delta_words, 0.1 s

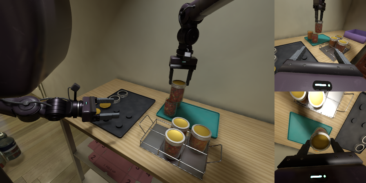R 209 258 578, 1 100 0, -99 1 12, 70. L -91 324 449, 93 17 33, 33 0 -94, 100. Base. Camera 476, 1 48 88, 100 -3 0

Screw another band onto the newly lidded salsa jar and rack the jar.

R left 28 up 1 near 15 ccw 20 close 8 L right 63 down 2 away 23 tipaway 0 B500500500
